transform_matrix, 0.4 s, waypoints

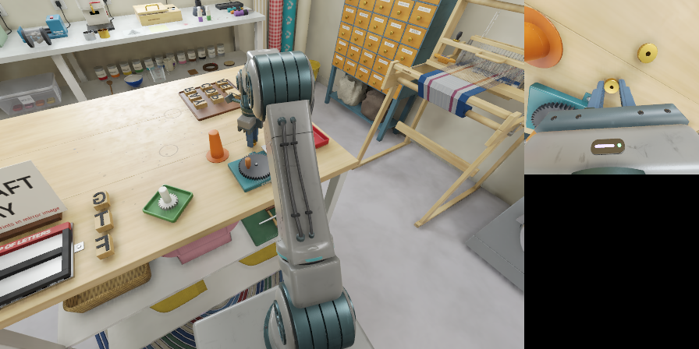R 628 -110 16, 0 0 -100, 64 -76 0, 26. Base. Head -23 47. Camera -18 120 568, 63 -26 -73, -38 -92 0
matrix: 0.764 0.645 0.000 0.628 0.645 -0.764 -0.001 -0.110 0.000 0.001 -1.000 0.016; gripper: 0.026
base: 0.000 0.000 0.000
head: -0.394 0.826

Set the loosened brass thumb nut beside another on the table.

matrix: 0.763 0.647 -0.001 0.627 0.647 -0.763 -0.001 -0.109 -0.002 0.000 -1.000 0.015; gripper: 0.040
head: -0.393 0.824
